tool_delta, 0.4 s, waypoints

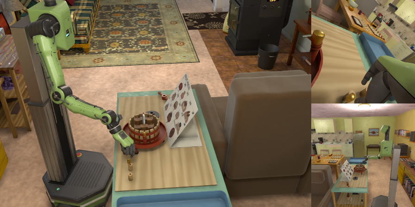R -162 1180 1251, 1 99 -10, 79 -7 -60, 19, tips 15 23 125, 15 71 125, 7 43 74, -10 40 66. Base. Camera 1292, -1 57 82, 100 1 0

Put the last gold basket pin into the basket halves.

R503498545500500496499t500500500i500500500m500500500r500501499 B500500500
